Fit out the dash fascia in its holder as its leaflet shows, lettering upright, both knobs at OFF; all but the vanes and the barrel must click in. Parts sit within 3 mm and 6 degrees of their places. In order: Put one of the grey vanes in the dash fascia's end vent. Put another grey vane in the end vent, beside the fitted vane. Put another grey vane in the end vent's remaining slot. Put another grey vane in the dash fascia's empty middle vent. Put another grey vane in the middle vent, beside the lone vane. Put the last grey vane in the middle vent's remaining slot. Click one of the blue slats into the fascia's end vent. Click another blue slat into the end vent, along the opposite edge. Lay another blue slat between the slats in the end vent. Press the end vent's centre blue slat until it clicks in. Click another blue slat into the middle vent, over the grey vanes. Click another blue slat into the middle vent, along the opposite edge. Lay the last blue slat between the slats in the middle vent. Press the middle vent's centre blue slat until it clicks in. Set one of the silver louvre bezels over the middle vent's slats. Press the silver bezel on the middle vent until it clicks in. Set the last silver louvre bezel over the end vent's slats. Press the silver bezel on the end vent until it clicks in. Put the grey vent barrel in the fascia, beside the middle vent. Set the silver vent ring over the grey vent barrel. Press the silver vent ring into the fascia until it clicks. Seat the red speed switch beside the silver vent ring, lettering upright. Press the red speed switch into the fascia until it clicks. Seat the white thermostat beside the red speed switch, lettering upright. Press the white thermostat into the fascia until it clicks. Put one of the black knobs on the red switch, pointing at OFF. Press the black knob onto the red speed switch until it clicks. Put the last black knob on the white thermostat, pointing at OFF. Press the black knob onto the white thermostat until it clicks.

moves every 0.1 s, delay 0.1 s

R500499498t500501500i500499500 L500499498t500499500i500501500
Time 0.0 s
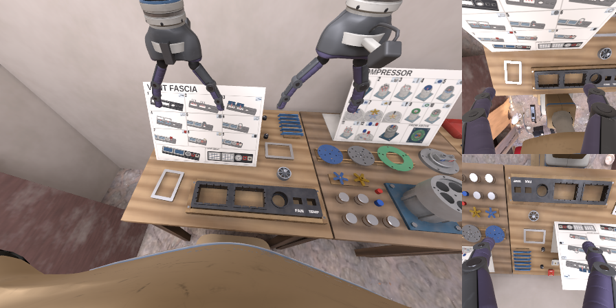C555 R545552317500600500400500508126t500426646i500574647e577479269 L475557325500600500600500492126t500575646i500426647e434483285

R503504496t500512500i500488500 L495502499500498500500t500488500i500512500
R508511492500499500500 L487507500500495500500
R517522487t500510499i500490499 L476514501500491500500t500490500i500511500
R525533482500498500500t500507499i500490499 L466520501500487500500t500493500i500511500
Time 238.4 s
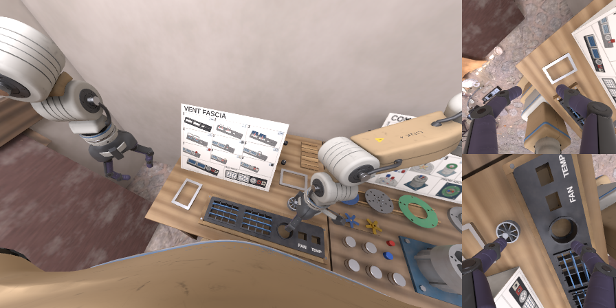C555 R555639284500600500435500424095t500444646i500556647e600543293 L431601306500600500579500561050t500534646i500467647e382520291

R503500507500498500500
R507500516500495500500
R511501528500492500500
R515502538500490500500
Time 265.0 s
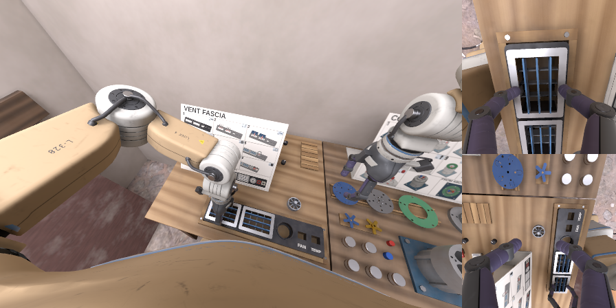C555 R580600295500600500471500404050t500466646i500533646e623511269 L492647290499600500529501596056t500537646i500464646e450552307

hold
L499500498t500500501
L499493498i500498501
L499489498i500498501
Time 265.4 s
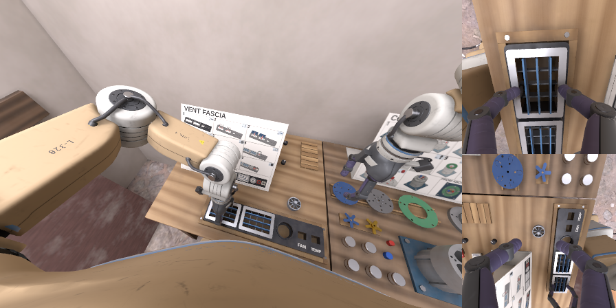C555 R580600295500600500471500404050t500466646i500533646e623512269 L492647290500600500529500596056t500537646i500465646e450552307

L499488499
Li500501500
L499496499i500501500
hold
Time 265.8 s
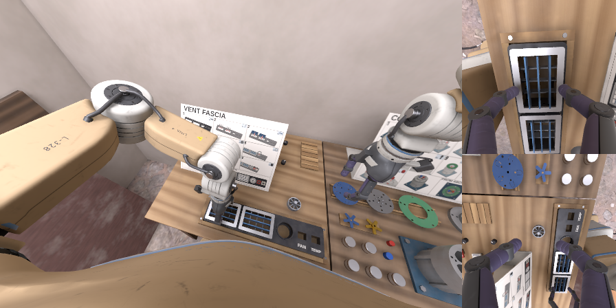C555 R580600295500600500471500404050t500466646i500533646e622511269 L492644290500600500529500596058t500537646i500463647e449549307

hold
L493494503t500494500i500506500
L485489509501499500500t500488500i500512500
L473489518501498500500t500488500i500512500
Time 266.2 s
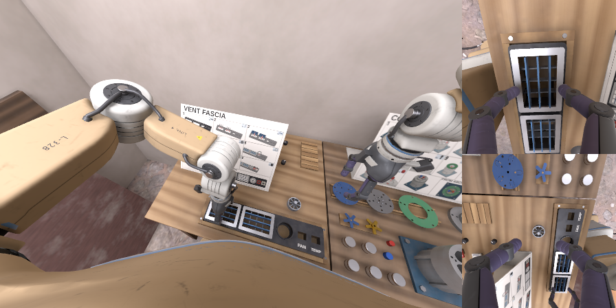C555 R580600295499600500471500404050t500466646i500533646e622511269 L491643291500600500529500596055t500536646i500464647e448549308

L465492524500498500500
L463494525499498500500t500494498i500508498
L469495521500498500500t500496500i500505500
L477496514t500494499i500508498
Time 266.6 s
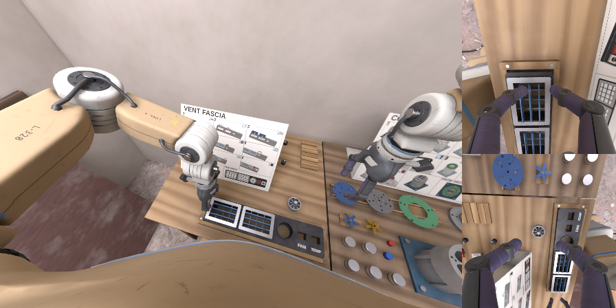C555 R580600295500600500471500404050t500466646i500533646e623511269 L480640299500600500526500597030t500523646i500477646e434545310

L486497508t500499501i500501501
L493498504t500495499i500508498
Lt500501500i500498501
Lt500502500
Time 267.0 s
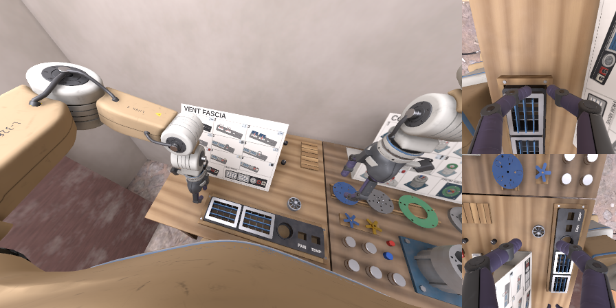C555 R580600295500600500471500404050t500466646i500533646e623512269 L473639304500600500525500597020t500519646i500482646e427543311

hold
B500500499
B500502492
B500504480
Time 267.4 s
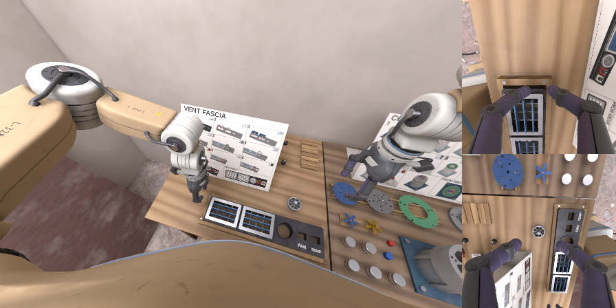C555 R580600295500600500471500404050t500466646i500533646e623512269 L473639304500600500525500597023t500520646i500480647e427543311

B500507467
B499510454
B499513442
B500515433
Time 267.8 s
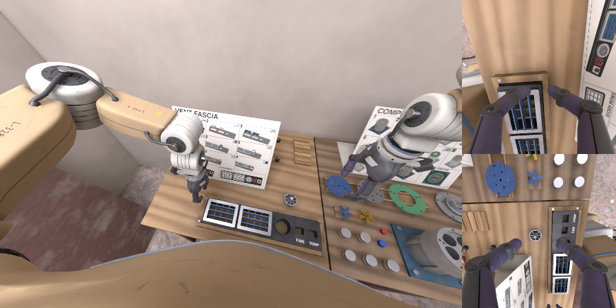C555 R580600295499600500471500404050t500466646i500533646e623511268 L473639304499600500525500597024t500521646i500480647e427543310

B500517427
B499518422
B499518421
B500517423
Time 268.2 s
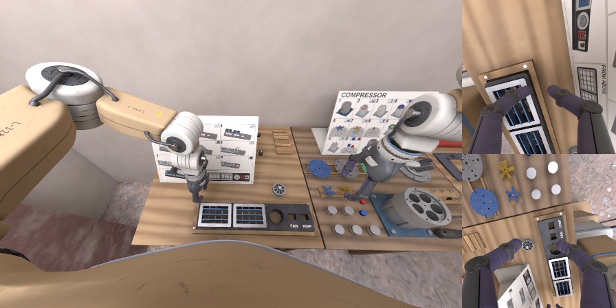C555 R580600295499600500471500404050t500466646i500533646e623511268 L473639304500600500525500597024t500521646i500480647e427543310

B500516429
B500514436
B499512447
B499509459
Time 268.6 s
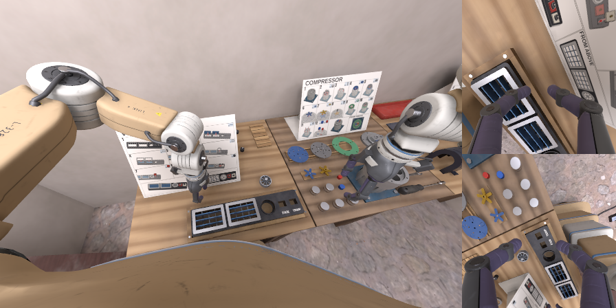C555 R580600295499600500471500404050t500466646i500533646e623512269 L473639304499600500525500597024t500521646i500480647e428543311

B500506472
B500503486
B501500491
B502497484
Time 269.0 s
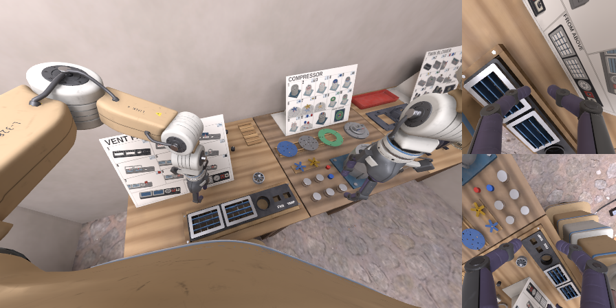C555 R580600295499600500471500404050t500466646i500533646e623512269 L473639304500600500525500597024t500521646i500480647e428543311

B504494470
B506492457
B508490444
B509488434
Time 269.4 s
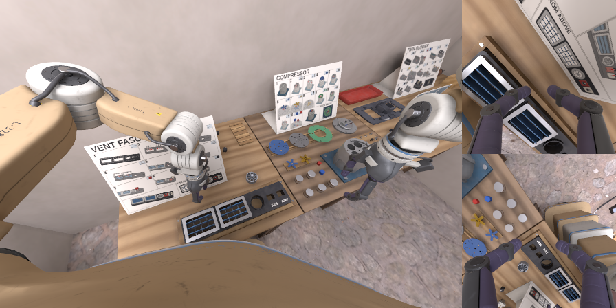C555 R580600295500600500471500404050t500466646i500533646e623512269 L473639304500600500525500597024t500521646i500480647e428543311

B509486428
B510485423
B510485423
B510485422
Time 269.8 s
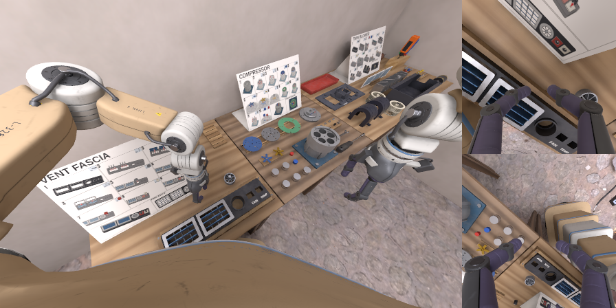C555 R580600295499600500471500404050t500466646i500533646e623512268 L473639304500600500525500597024t500521646i500480647e428543310

B509487429
B509488434
B508490446
B506492458
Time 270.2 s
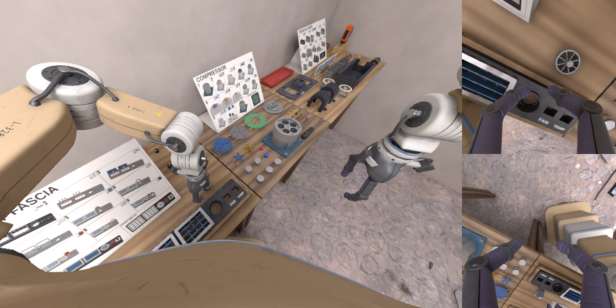C555 R580600295499600500471500404050t500466646i500533646e623511268 L473639304499600500525500597024t500521646i500480647e427543310

B504494470
B502497485
hold
hold
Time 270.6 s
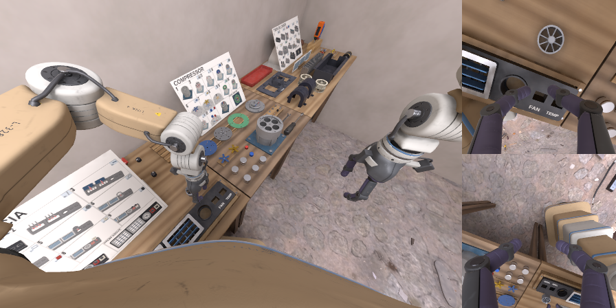C555 R580600295499600500471500404050t500466646i500533646e622511269 L473639304499600500525500597024t500521646i500480647e427543310

hold
hold
hold
hold
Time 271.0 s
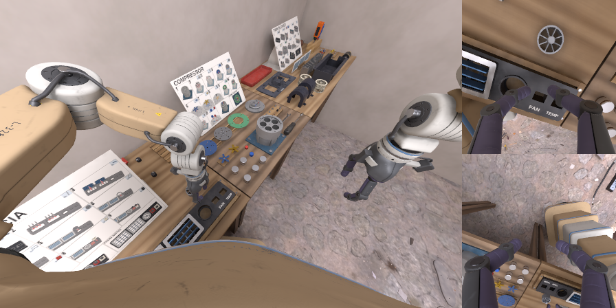C555 R580600295500600500471500404050t500466646i500533646e623512269 L473639304500600500525500597024t500521646i500480647e428543311

hold
L490498505
L481497511500499500500
L469497520500498500500
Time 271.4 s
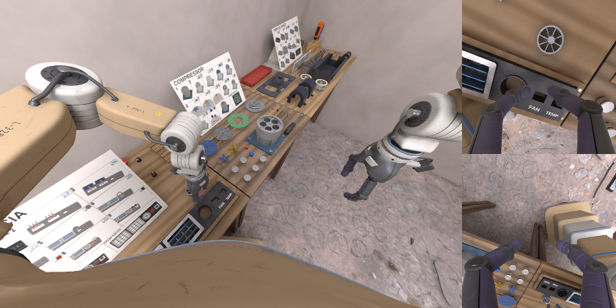C555 R580600295499600500471500404050t500466646i500533646e623512269 L472639305499600500525500597024t500521646i500480647e426543311

L462500524500498499500
L469511519500498499500
L481522511
L493522504
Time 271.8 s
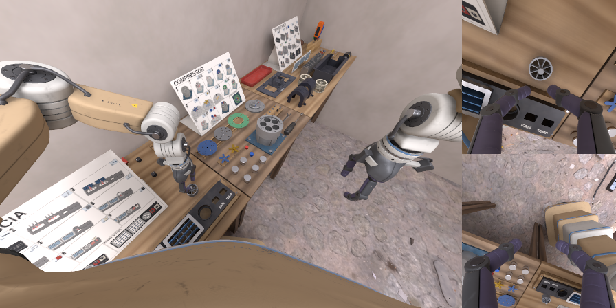C555 R580600295500600500471500404050t500466646i500533646e623512269 L459640314500600500522500597024t500521646i500480647e414543309

L498515500
L500507499
hold
hold
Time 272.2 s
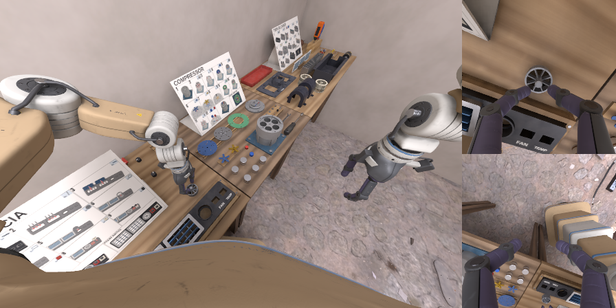C555 R580600295500600500471500404050t500466646i500533646e623512268 L458648315500600500522500598024t500521646i500480647e413547308

hold
L499506498
L498512498
L498514499
L499511499
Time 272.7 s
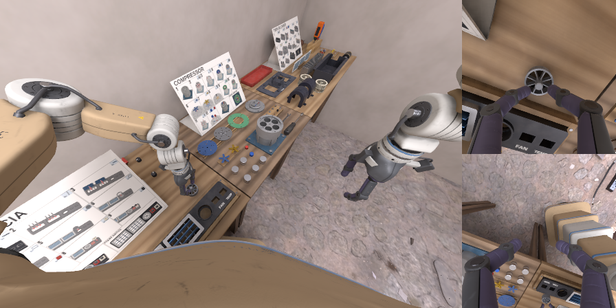C555 R580600295500600500471500404050t500466646i500533646e623511269 L457650315500600500522500598024t500521646i500480647e414549308

L499506499
hold
hold
hold
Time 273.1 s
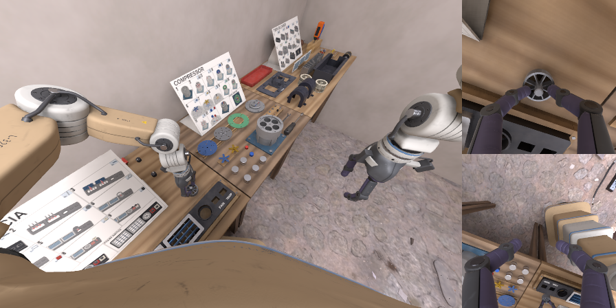C555 R580600295500600500471500404050t500466646i500533646e623512269 L457654315500600500522500598024t500521646i500480647e414552308

Lt500496500i500505500
hold
Lt500496500i500505500
Lt500496500i500505500
Lt500496500i500505500
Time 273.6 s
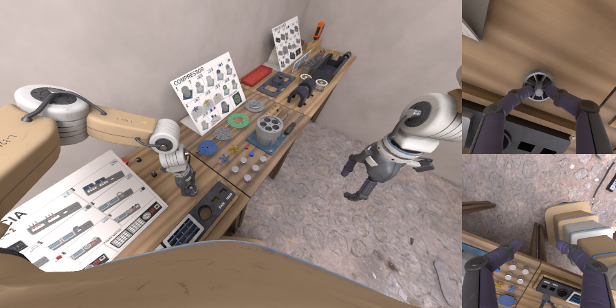C555 R580600295500600500471500404050t500466646i500533646e623512269 L457654315500600500522500598015t500517646i500485647e414552308

Lt500496500i500505500
Lt500498499i500504498
Lt500492497i500513494
Lt500487493i500521489
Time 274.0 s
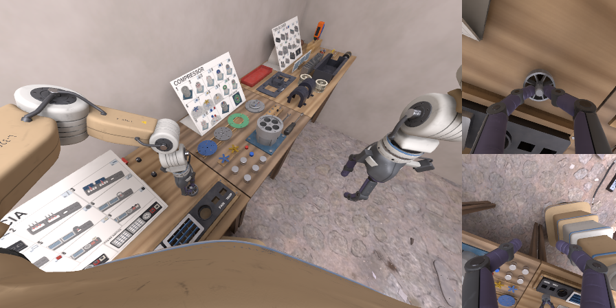C555 R580600295500600500471500404050t500466646i500533646e623512269 L457654315500600500522500598010t500514646i500488647e414552308

Lt500485493i500523489
L500494499t500485493
L500486499t500488495i500519491
L501474497t500493497i500512495
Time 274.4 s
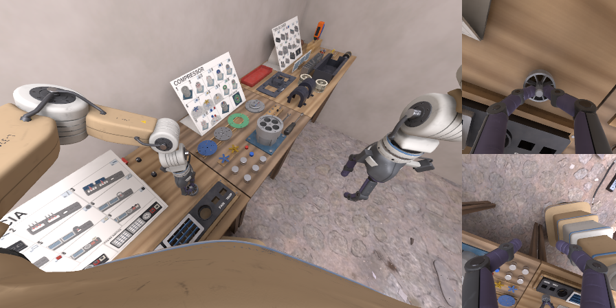C555 R580600295500600500471500404050t500466646i500533646e623512269 L457652315500600500522500598007t500513645i500489646e414551308

L502462495t500494498i500510496e499475503
L509462484500499500500t500493498i500511496e506474504
L520474469499498501500t500491496i500513494e518485505
L528487457499497501500t500489495i500516493e529501505
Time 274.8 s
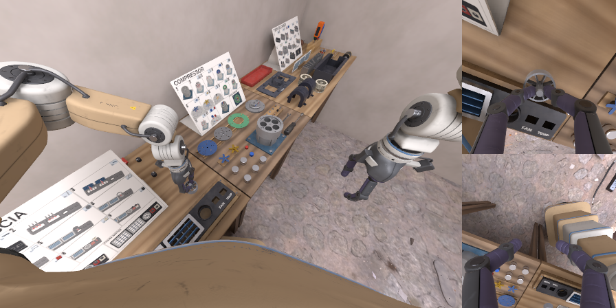C555 R580600295500600500471500404050t500466646i500533646e623511268 L460639311501600501521499598008t500514646i500489646e414542309

L531494454t500487495i500518492e536507504
L526501459500498500500t500486494i500520490e535510502
L520507468t500488495i500518492e530512500
L513511479499499499500t500493497i500511495e518512499
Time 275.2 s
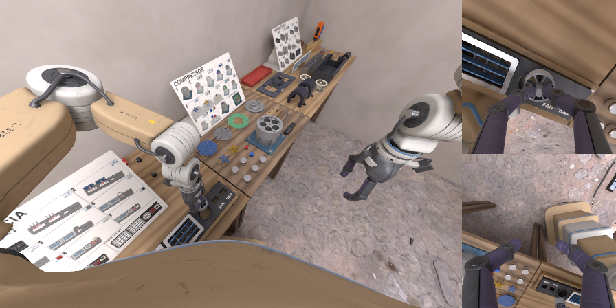C555 R580601295500600500471500404050t500466646i500533646e623512269 L472638294500600501518499598007t500513645i500489646e427544311

L505511490499499499500t500494498i500510496e508511498
L500508497
L498504499
hold
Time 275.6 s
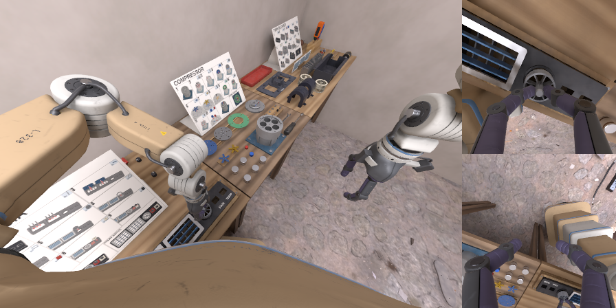C555 R580600295500600500471500404050t500466646i500533646e623511269 L474642290500600500517500599008t500513646i500488646e432548310

hold
hold
L499499499501501500500
L499500498501503501500
L499501498
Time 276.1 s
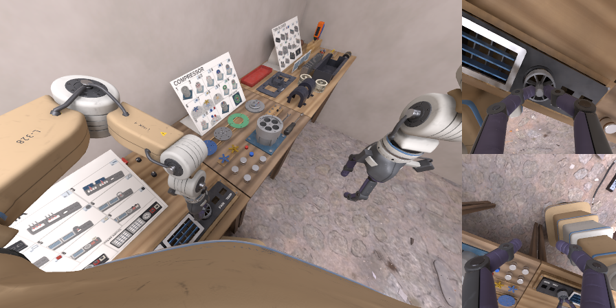C555 R580600295500600500471500404050t500466646i500533646e623512269 L474642290500600500518499598008t500513646i500488646e432549310

L499502499
L499502499
L499501499
L499500499
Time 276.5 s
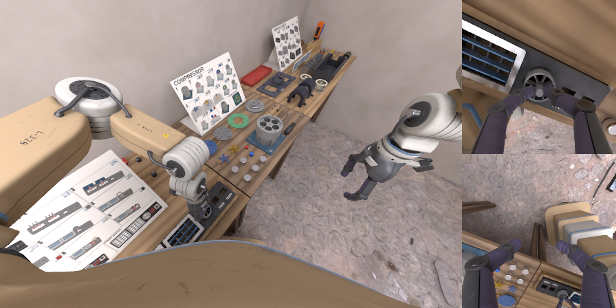C555 R580600295500600500471500404050t500466646i500533646e623512269 L474644290499600501519500598008t500513646i500488646e433549310

hold
hold
L499504499
L499508499
L499509499
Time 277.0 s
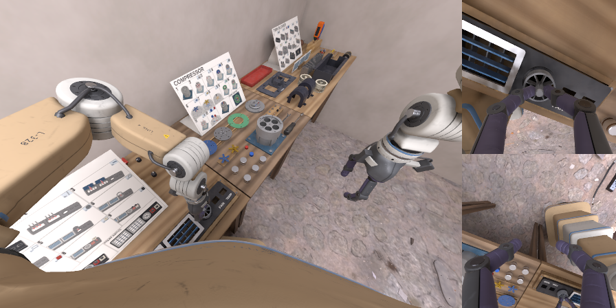C555 R580600295500600500471500404050t500466646i500533646e623512269 L474645290499600501519499598008t500513646i500488646e433550310

L499508499501500499500
hold
L498501499
L499499499
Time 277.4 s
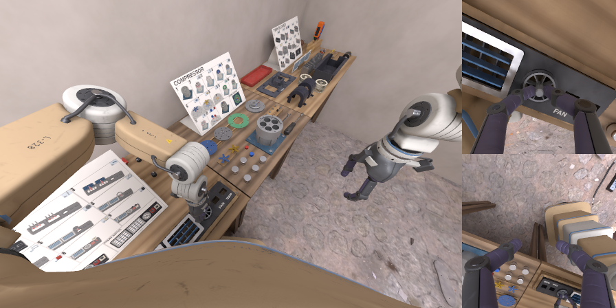C555 R580600295500600500471500404050t500466646i500533646e623512269 L474648290500600501519499598008t500513646i500488646e433553309

hold
Lt500495498i500507497
Lt500498499i500503499
L499499499t500501500i500499500
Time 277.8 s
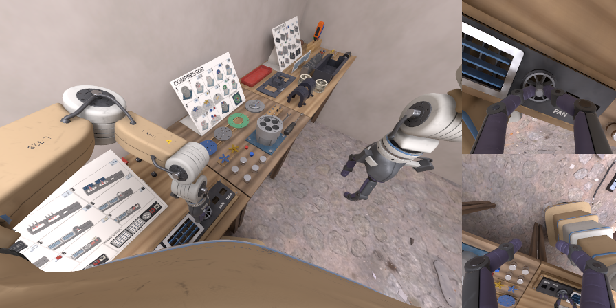C555 R580600295500600500471500404050t500466646i500533646e623512269 L474648290500600501519499598009t500513646i500488646e432553309

Lt500503500i500497500
Lt500505500i500495500
Lt500516500i500482500
Lt500526500i500473500
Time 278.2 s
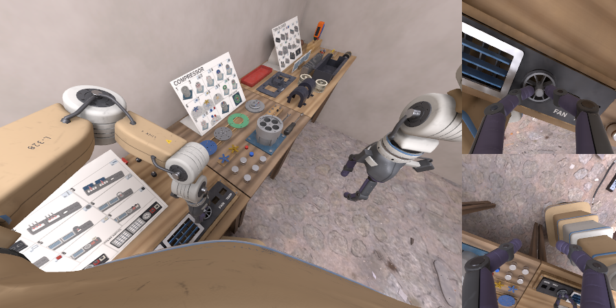C555 R580600295500600500471500404050t500466646i500533646e623512269 L474648290500600501519499598018t500518646i500484647e432553309

Lt500527500i500471500
Li500477500
Li500488500
Li500491500
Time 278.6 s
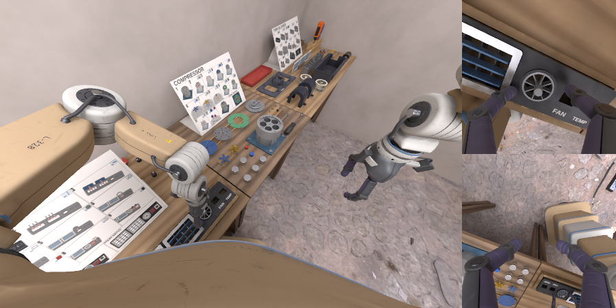C555 R580600295500600500471500404050t500466646i500533646e623512269 L474648290500600501519499598073t500547646i500458647e432553309

Li500491499
Li500490499
Li500490499
Li500489499
Li500489499
Li500488499
Li500488500
Li500487500
hold
Li500486499
hold
Li500485499
hold
Li500484499
hold
L498498497i500484499
